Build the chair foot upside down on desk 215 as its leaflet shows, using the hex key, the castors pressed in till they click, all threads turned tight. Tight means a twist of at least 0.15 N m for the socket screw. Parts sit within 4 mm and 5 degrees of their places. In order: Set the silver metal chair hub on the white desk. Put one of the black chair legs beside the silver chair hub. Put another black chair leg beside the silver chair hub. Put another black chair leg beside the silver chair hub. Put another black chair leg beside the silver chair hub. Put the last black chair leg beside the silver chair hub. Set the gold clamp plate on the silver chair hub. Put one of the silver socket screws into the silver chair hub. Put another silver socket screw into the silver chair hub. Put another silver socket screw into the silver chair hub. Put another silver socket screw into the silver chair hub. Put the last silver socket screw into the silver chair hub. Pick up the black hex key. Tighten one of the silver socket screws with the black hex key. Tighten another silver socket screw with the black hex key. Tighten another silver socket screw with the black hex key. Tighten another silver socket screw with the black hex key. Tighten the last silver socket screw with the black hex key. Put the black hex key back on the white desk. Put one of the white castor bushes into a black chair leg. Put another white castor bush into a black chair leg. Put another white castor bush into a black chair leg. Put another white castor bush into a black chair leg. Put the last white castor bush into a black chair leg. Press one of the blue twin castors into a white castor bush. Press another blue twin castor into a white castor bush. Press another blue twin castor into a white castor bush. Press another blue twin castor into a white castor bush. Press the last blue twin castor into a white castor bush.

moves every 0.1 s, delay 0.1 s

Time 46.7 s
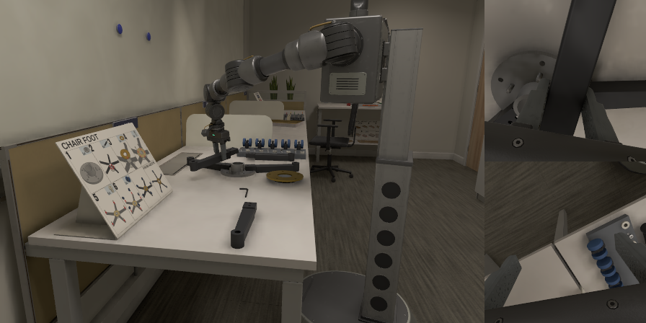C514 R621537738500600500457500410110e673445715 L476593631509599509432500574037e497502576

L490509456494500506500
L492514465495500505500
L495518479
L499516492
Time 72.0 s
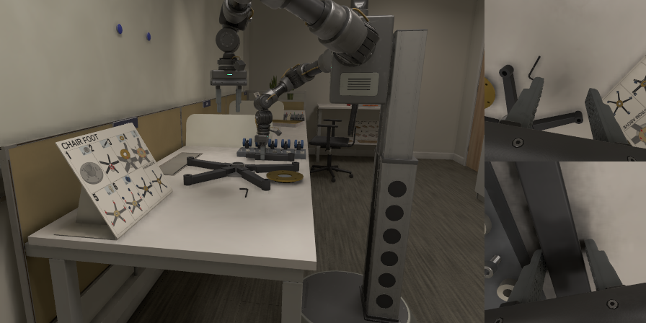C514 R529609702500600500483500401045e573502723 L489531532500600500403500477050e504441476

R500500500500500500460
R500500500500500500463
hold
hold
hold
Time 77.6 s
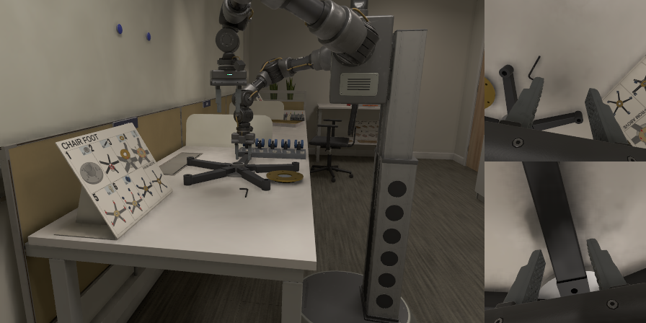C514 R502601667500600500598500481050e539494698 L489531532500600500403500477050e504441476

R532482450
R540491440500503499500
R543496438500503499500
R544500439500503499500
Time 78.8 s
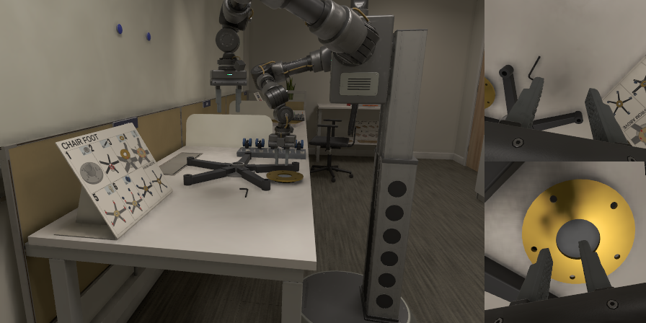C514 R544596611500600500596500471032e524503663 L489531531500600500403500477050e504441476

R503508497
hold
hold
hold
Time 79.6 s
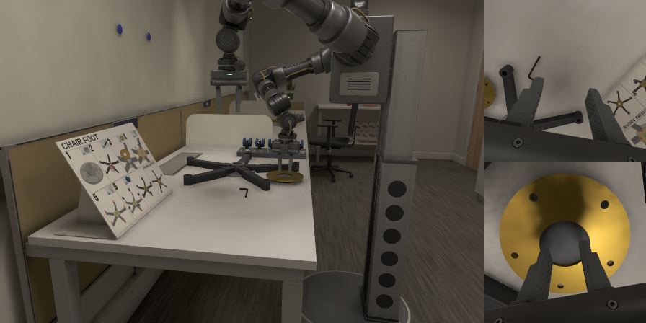C514 R546603609500600501596500471032e526510660 L489531532500600500403500477050e504441476

R500508500
R500505500499500501524
hold
R500501500500499500500
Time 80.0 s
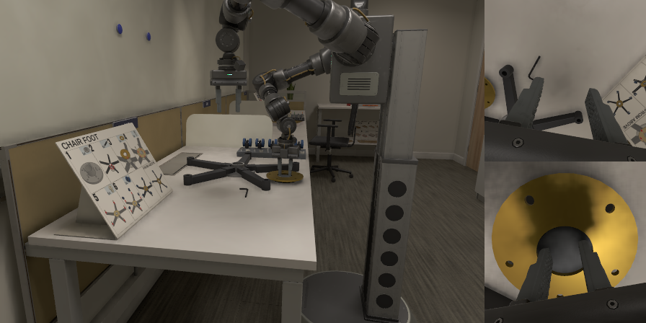C514 R546607609500600500596500471035e527513661 L489531532500600500403500477050e504441476

hold
hold
R500500500500500500500
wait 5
R500487500
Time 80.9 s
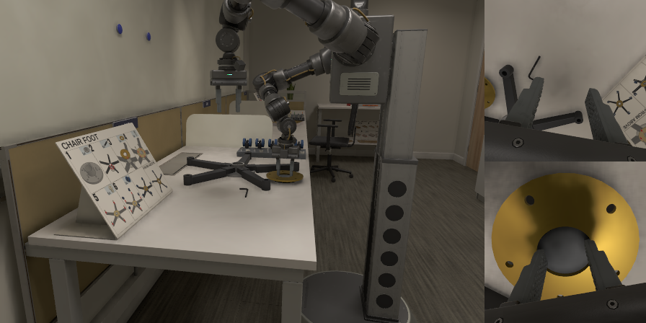C514 R546607609500600500596500472045e527513661 L489531532500600500403500477050e504441476

R497472502
R482457509500502500500
R465455519501504499500e489442517
R447465529502506499500e494443525
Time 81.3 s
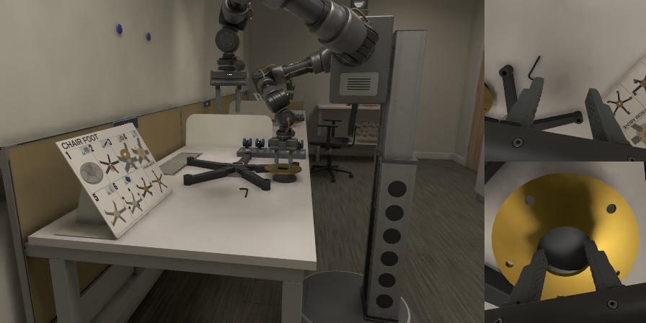C514 R543597611500600500595500470045e525506662 L489531532500600500403500477050e504441476

R436479535503507499500e500457528
R432491538502508499500
R430495539502509500500
R432498537503508500500
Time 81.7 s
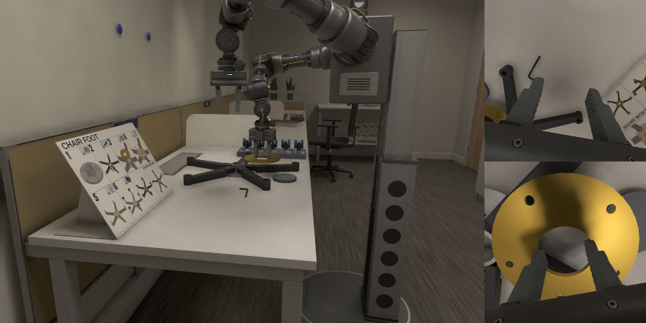C514 R520590624503600503592499462045e524491672 L489531532500600500403500477050e504441476

R437502534503508500500
R452507526502506500500
R467512518501504501500
R484509509501502501500
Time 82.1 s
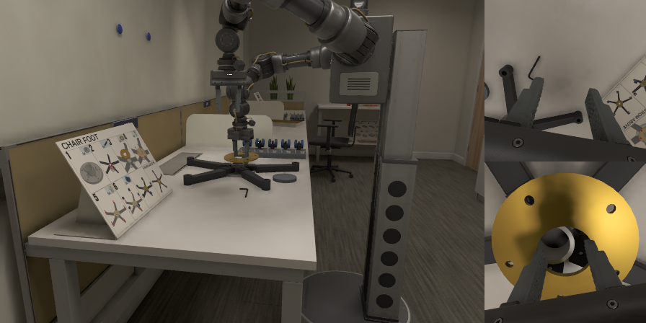C514 R498593636504600505588499453045e525490674 L489531532500600500403500477050e504441476

hold
R500498500
hold
hold
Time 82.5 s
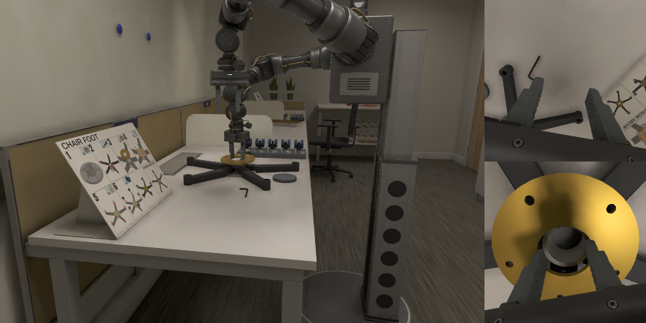C514 R495595637503600506588500452045e525492672 L489531532500600500403500477050e504441476

hold
hold
hold
R500502498501499500500
R500507497502499499500
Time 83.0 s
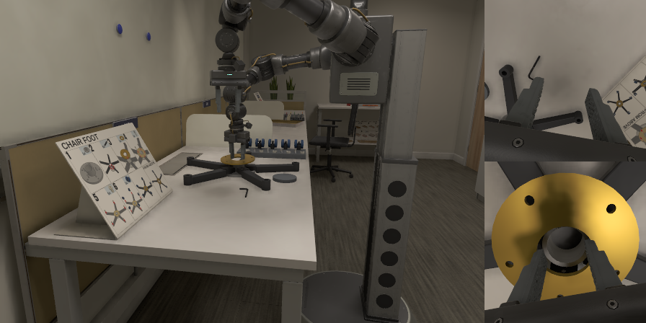C514 R495595637503600506588500452045e525492672 L489531532500600500403500477050e504441476

R500509497
R500506499
R500503500
R501500501
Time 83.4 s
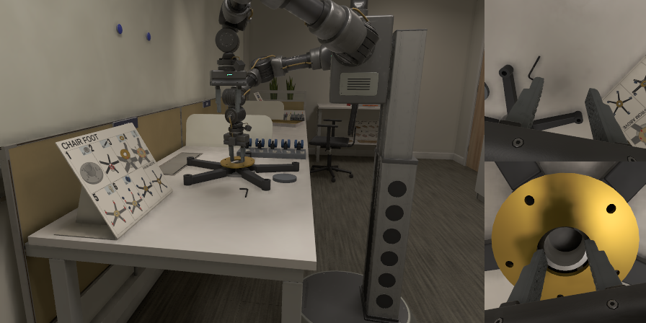C514 R495598636504600508588500453045e524494669 L489531532500600500403500477050e504441476

R501499502
R502498502
hold
R501499500499500501500
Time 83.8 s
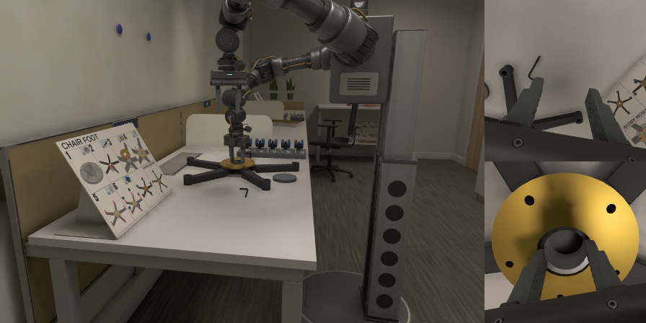C514 R495599637504600508588500453045e524495670 L489531532500600500403500477050e504441476

R500499500496500503500
R500499500493500504500
R500498500493500504500
hold
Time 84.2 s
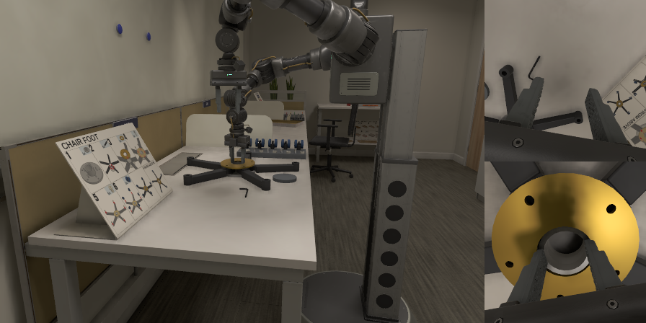C514 R495600637501600503588500453045e526496674 L489531532500600500403500477050e504441476

hold
hold
hold
hold
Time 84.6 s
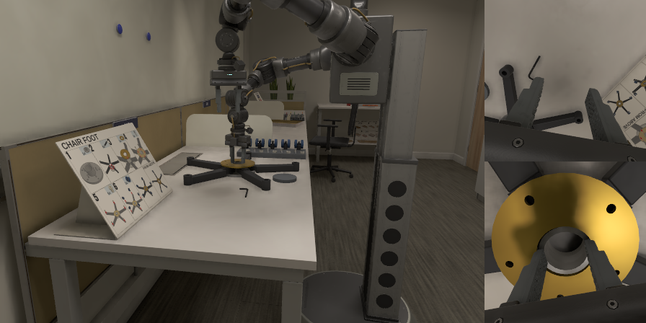C514 R495600637499600500588500453045e527496677 L489531532500600500403500477050e504441476

hold
R501498500500500500487
hold
R500499500
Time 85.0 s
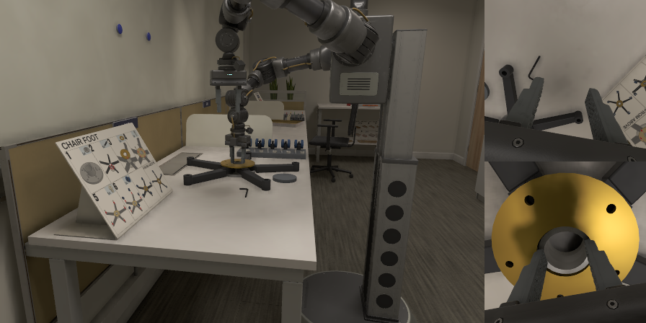C514 R495600637499600500588500453045e527496677 L489531532500600500403500477050e504441476

R500499500
hold
R501497500
R501494500
